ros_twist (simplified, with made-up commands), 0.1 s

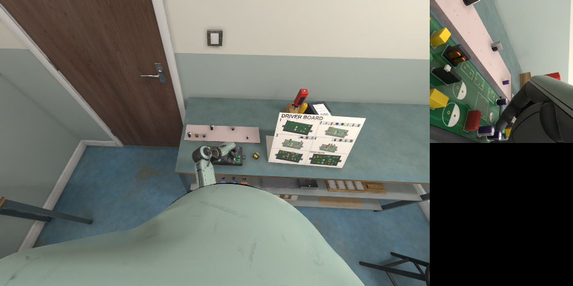R 549 11 53, -4 -58 -81, 97 -21 10, 9, tips 20 37 149, 22 76 150, 8 54 76, -14 51 69. Base. Camera 98 16 899, 52 12 -84, 23 -97 0

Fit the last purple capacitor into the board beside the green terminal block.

twist: {linear: {x: 0.000, y: 0.000, z: 0.000}, angular: {x: 0.00, y: 0.00, z: 0.00}}
gripper: {position: 0.007}
thumb: {thumb_x: 0.000, thumb_y: 0.000, thumb_z: 0.000}
index: {index_x: 0.000, index_y: 0.000, index_z: 0.000}
middle: {middle_x: 0.000, middle_y: 0.010, middle_z: 0.035}
ring: {ring_x: 0.001, ring_y: -0.006, ring_z: 0.020}
cmd_vel: {linear: {x: 0.000, y: 0.000}, angular: {z: 0.00}}
